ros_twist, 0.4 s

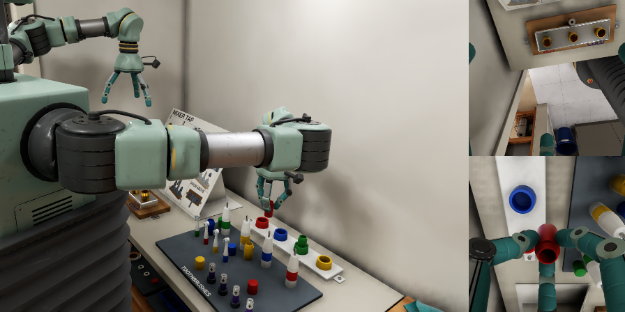R 574 -274 120, -1 0 -100, -64 77 1, 19, tips 0 -17 146, 16 9 146, -15 9 146. L 576 271 337, 0 0 -100, 0 -100 0, 142, tips 0 82 147, 71 -41 147, -71 -41 147. Base. Camera -285 -644 593, 81 47 -34, 52 -85 7

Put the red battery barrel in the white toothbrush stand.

right_twist: {linear: {x: 0.087, y: 0.067, z: -0.066}, angular: {x: 0.00, y: 0.00, z: 0.00}}
right_gripper: {position: 0.005}
right_thumb: {thumb_x: 0.000, thumb_y: 0.000, thumb_z: 0.000}
right_index: {index_x: 0.000, index_y: 0.000, index_z: 0.000}
right_middle: {middle_x: 0.000, middle_y: 0.000, middle_z: 0.000}
left_twist: {linear: {x: 0.000, y: 0.002, z: 0.000}, angular: {x: 0.00, y: 0.00, z: 0.00}}
left_gripper: {position: 0.142}
left_thumb: {thumb_x: 0.000, thumb_y: 0.000, thumb_z: 0.000}
left_index: {index_x: 0.000, index_y: 0.000, index_z: 0.000}
left_middle: {middle_x: 0.000, middle_y: 0.000, middle_z: 0.000}
cmd_vel: {linear: {x: 0.000, y: 0.000}, angular: {z: 0.000}}
